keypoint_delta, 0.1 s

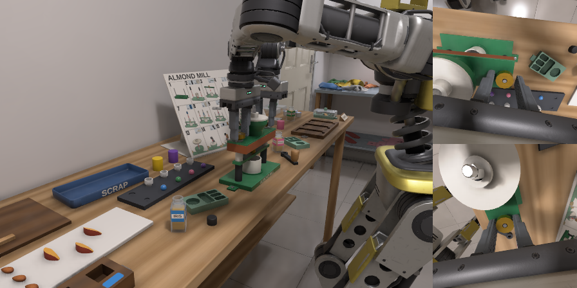R 146 227 928, 0 100 0, -81 0 58, 29. L 61 226 792, 0 100 0, -64 0 -77, 37. Base. Camera 1193, 0 31 95, 100 0 0

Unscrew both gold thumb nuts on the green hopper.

R501500500498500524501500476 L500500500484500521516500479 B500500500
